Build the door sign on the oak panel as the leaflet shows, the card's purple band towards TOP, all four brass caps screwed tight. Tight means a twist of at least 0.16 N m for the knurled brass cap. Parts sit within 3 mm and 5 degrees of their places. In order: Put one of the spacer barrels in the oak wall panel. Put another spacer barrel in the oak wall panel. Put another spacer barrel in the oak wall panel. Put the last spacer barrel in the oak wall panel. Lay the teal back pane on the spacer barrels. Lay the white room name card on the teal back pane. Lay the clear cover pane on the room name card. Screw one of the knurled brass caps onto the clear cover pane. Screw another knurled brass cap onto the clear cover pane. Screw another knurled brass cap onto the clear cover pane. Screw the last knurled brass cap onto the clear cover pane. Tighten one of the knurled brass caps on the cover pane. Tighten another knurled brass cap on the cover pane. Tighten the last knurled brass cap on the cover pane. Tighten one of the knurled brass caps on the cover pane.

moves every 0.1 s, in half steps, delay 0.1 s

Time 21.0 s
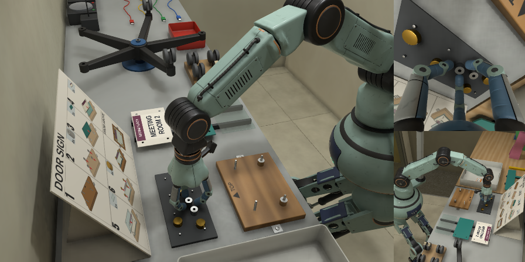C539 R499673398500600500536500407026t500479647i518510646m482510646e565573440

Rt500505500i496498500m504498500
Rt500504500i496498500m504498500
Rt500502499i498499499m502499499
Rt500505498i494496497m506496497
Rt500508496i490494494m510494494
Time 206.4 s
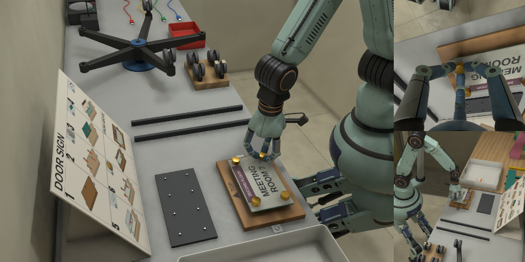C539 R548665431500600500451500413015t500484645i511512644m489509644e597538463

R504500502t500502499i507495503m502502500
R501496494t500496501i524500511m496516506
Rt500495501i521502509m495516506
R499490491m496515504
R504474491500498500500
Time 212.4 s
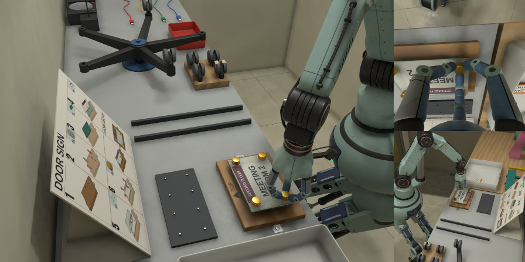C539 R558665396500600500468500405015t500485644i515506645m487508645e594543447

R498500499500508500500
R500500500500498500500
hold
hold
hold
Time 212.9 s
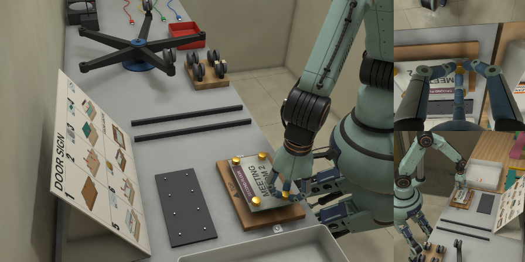C539 R558665396500600500468500405015t500485644i515507645m486507645e595542447

hold
Rt501511494i481493489m513489491
R498498499t500502499i496499499m502498499
R498496499t500498500i501501500m499501500
R498492499t500497500i502503500m497501500
R496476498500498500500
R486462496500494500500
R458472491500482500500t500499501i501502501m498502501
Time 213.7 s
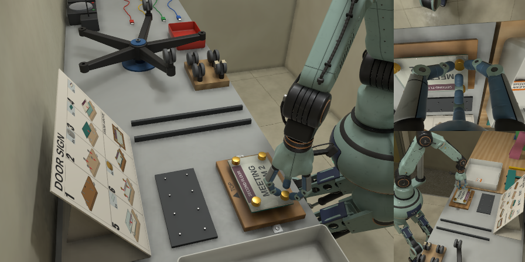C539 R557661396500600500469500405022t500481645i518508645m484508645e595542448

R433492484501472498500t500497501i502502501m497502501
R422510479501476498500t500497501i502502501m497503501
R426518479500488500500t500497501
R455526487499496502500t500498501i501502501
R485532496499498502500
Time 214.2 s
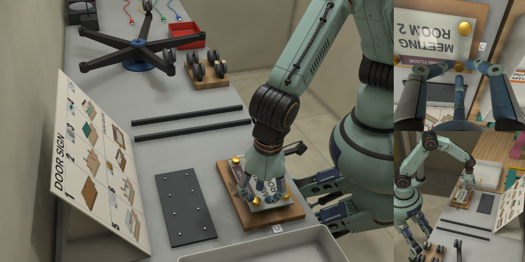C539 R539661391501600500485500401029t500478646i520511646m480511646e588548444

R500520500
hold
R500500500
hold
Rt500506500i494496499m504498500
Rt500505500i496498499m503498500
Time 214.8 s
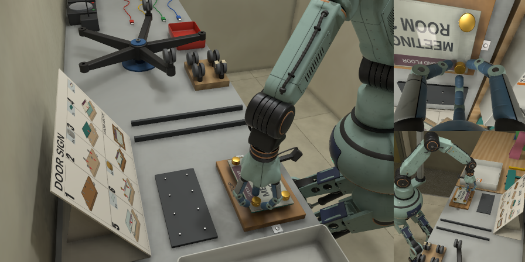C539 R539665391500600500486500401030t500477646i520512647m480511646e586550442

R500500500500502500500t500507498i490494496m508495497
Rt500513493i481489489m518490490
R500500500500502500500t500515492i479488487m519489488
R500500500500504500500t500511494i483490490m513493493
R500498500500506500500t500513493i481488488m515492491
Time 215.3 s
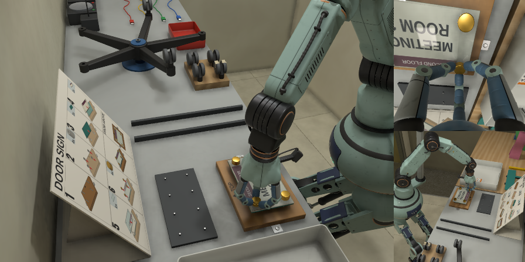C539 R539665391500600500484500401016t500484645i515509646m487507644e586550442

R500498500500508500500
R500500500500512500500
R500500500500518500500
R500498500500522500500
R500498500500520500500
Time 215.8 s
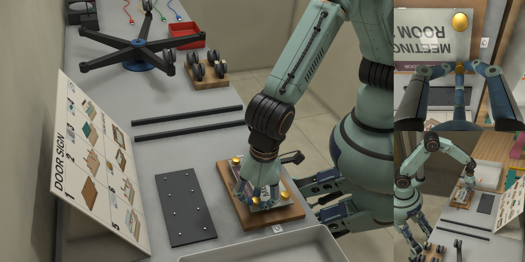C539 R539665391500600500472500404016t500484645i516508646m488508644e586550442

R500498500500518500500t500515492i477488485m516489489
R503498499500518500500t500518490i474487483m518487487
R501498498500520500500t500520489i471486480m520485485
R500500500502518501500i471487480m521484484
R500500500500518500500i471489481
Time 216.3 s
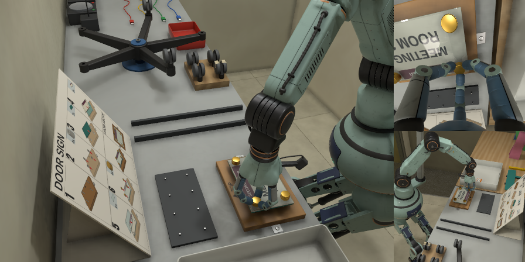C539 R539665391501600500456500410016t500484645i516506645m489509644e586550442

R500498500500518500500m520483485
R500498500500518500500
R500500500499514502500m518482485
R500498500499508502500
R501498498500506500500i470491480m517480484
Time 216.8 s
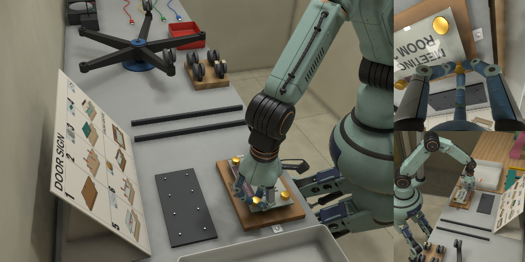C539 R539665391500600500443500418016t500484645i516505645m490510644e586550442

R501500498500508500500
R500500500500508500500
R500498500500506500500t501520488i469492481m517479484
R500498500500506500500
R500500500500508500500
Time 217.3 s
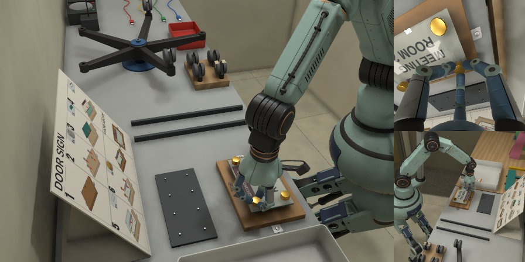C539 R539665391500600500439500421016t500484645i516505645m489509644e586550442

R500500500500498500500
R500500500500496500500t501520489i468493480
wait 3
R500498500t501514493i477493487m514488490
R500496500t500504498i493498497m504496497
R500496500t500499500i501501500m499500500
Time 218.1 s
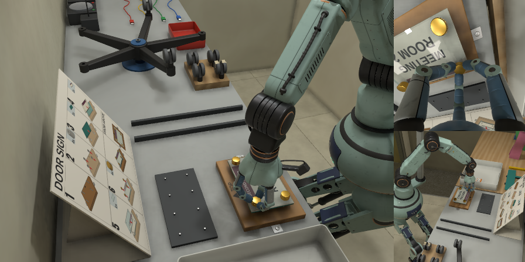C539 R539665391500600500440500420016t500484645i516506645m488506644e586550442

R500490500t500497500i502502500m498501500
R500472500496500505500t500495500i504503500m495502500
R500452500489500510500t500480500i516511500m482511501
R502440501478502521500t500482501i514511501m483510502
R500436500466502529500m487508502
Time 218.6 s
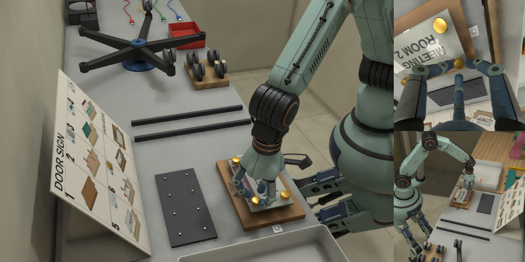C539 R539659391496600496439495421032t500475645i523510646m481510645e589546446

R499436502459502535500
R497436501458502536500
R498436499458502536500m499501500
R494436498460502537500
R493438495462502534500
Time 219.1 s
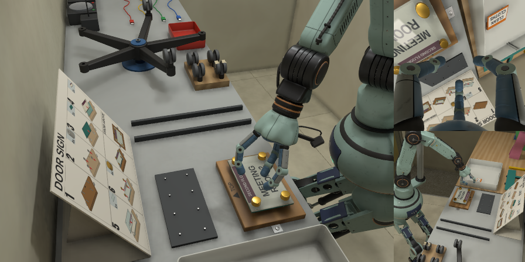C539 R538643390469589465445454430059t500463646i533519647m468518646e606534464

R494442493462502532500
R493452495471502527500
R493464495479502519500
R497482497489500510500
R498496499496500505500
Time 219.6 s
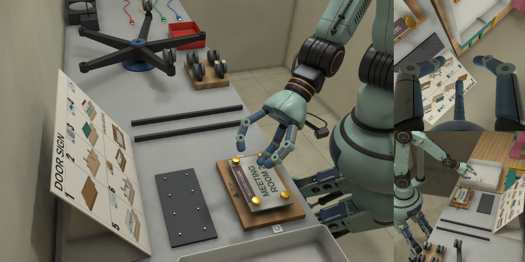C539 R535626389445559441463420453059t500462646i533519647m468519646e615531472

hold
hold
hold
hold
hold
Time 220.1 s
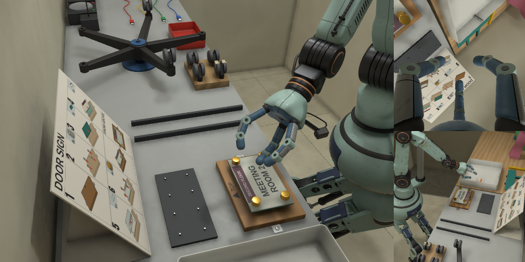C539 R535625388444557440465418455059t500462646i533519647m468519646e615531472

hold
hold
hold
hold
hold
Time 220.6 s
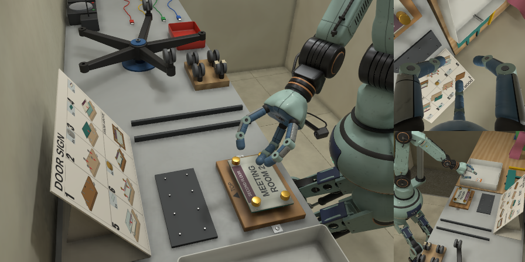C539 R535625388444557440465418454059t500462646i533519647m468519646e615531472

done
